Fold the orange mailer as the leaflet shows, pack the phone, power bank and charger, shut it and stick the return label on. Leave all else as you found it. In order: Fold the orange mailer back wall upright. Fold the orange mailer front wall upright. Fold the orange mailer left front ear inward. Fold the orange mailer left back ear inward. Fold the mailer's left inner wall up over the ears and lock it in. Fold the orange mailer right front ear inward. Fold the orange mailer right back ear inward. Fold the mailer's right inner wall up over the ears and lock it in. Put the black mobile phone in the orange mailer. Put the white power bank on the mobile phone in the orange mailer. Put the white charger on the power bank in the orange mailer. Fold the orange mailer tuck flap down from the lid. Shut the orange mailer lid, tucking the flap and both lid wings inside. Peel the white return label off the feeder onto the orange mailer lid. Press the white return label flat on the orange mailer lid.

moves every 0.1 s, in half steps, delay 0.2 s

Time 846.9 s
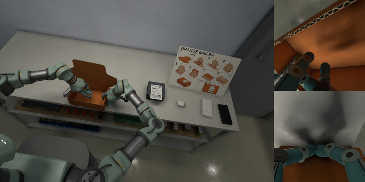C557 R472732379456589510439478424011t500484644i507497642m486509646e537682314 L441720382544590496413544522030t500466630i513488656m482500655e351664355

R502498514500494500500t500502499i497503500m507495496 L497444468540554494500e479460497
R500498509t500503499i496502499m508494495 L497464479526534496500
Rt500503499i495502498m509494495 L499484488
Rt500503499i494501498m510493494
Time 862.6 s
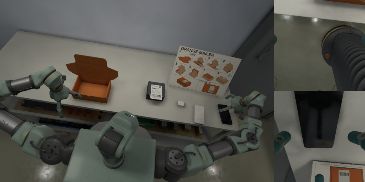C557 R678723372502595531416485552104t500440647i552530647m448530647e635664296 L418700355500600500588500548142t500583646i571459646m430460646e357645320

R499518497
R500534496
R502538496
R501540494
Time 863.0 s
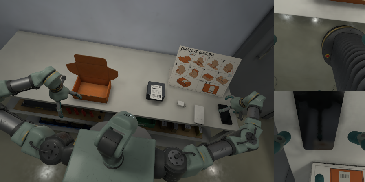C557 R677725372502595531416485552104t500440647i552530647m448530647e635665296 L418700355500600500588500548142t500583646i571459646m430460646e357645320

R500532496
R500518496500502500500
hold
hold
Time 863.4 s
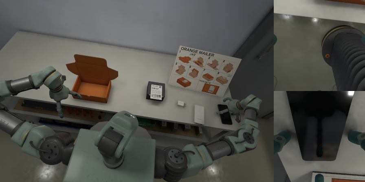C557 R678732371502595531416485552104t500440647i552530647m448530647e634668297 L418700355500600500588500548142t500583646i571459646m430460646e357645320

R498502499t500506500i497497500m503498500
Rt500514500i490493500m509495500
Rm509495500
Rt500508500i490493500m510494500
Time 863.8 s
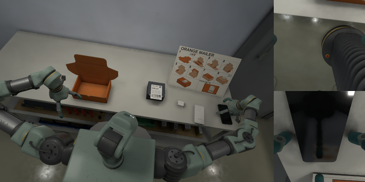C557 R678732371502595530417485553100t500443647i551530647m450529647e634668297 L418700355500600500588500548142t500583646i571459646m430460646e357645320

Rt500492500i490493500m510494500
Ri501500500m510494500
Rt500502500i499499500m501499500
Rt500509499i495497499m503498499
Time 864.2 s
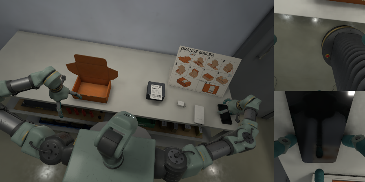C557 R678732371502595530417485553079t500448647i541524647m462522647e634668297 L418701355500600500588500548142t500583646i571459646m430460646e357645320

Rt500513498i489493498m507496497
Rt500512499i487491498m510495497
R498496499t500513499i486489498m510495498
R498486499t500513499i487487498
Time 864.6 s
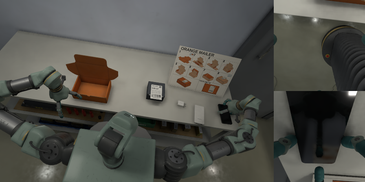C557 R678732371502595530417485553072t500451646i539526646m468518645e634668297 L418700355500600500588500548142t500583646i571459646m430460646e357645320

R498476499i488486497
R498460499i489485497
R497452497t500511498i490489497
R497448497
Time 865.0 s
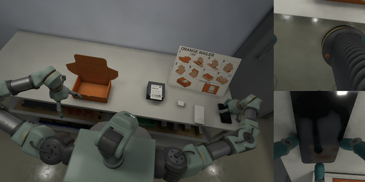C557 R678730371502595530417485553062t500454647i536526646m476514644e634667297 L418700355500600500588500548142t500583646i571459646m430460646e357645320

R497456497
R498472499
hold
hold
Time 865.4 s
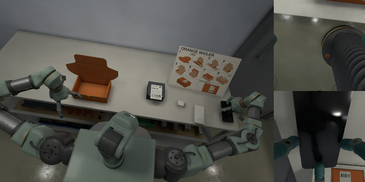C557 R678723371502595531417485553062t500455646i535527646m476514644e635664296 L418700355500600500588500548142t500583646i571459646m430460646e357645320

hold
R497494497
hold
hold
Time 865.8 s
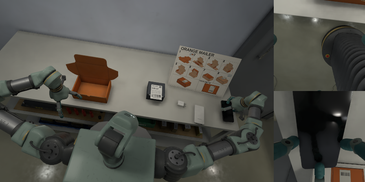C557 R678722371502595531417485553062t500455646i535527646m476514644e635664296 L418700355500600500588500548142t500583646i571459646m430460646e357645320

hold
hold
R483492499500496500500 L498498504500490500500
R462486500498492499500 L497498507500478500500
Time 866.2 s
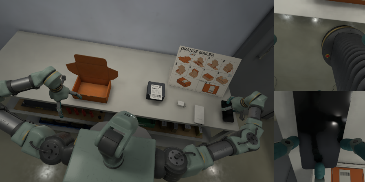C557 R678722371502595531417485553062t500455646i535527646m476514644e635664296 L418700355500600500588500548142t500583646i571459646m430460646e357645320

R426478503496486498500 L497498516500458500500
R395468504496480498500 L495498520502444501500
R364462508496474498500 L495498520502446501500
R349458508496470498500 L495498515502458501500
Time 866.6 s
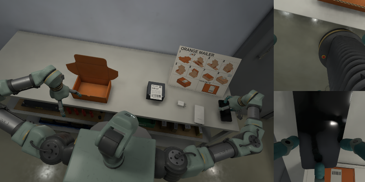C557 R671720372501596530414486549062t500455646i535527646m476514644e636663293 L418700357500600499579500561142t500583646i571459646m430460646e357645321

R339460510494468499500 L497498507501476498500
R338460511494466499500
R338464511496466500500
R339464514496466500500
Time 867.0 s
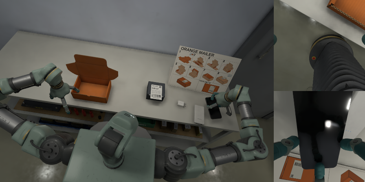C557 R645714373497596527406488533062t500455646i535527646m476514644e637661287 L418700360500600500562500578142t500583646i571459646m430460646e358645323

R338468513496466500500
R339468514496466500500
R339470514497466501500e479496570
R339472514497466501500e471494581
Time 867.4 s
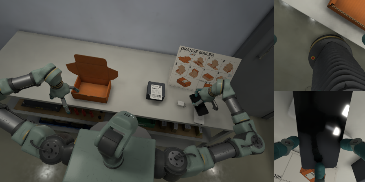C557 R616709376493597523401490513062t500455646i535527646m476514644e636661292 L418700360500600500562500579142t500583646i571459646m430460646e358645322

R337474515497466501500e464496592
R338478513497464501500e457496599
R339480514499464502500
R339478514498464504500 L500496500
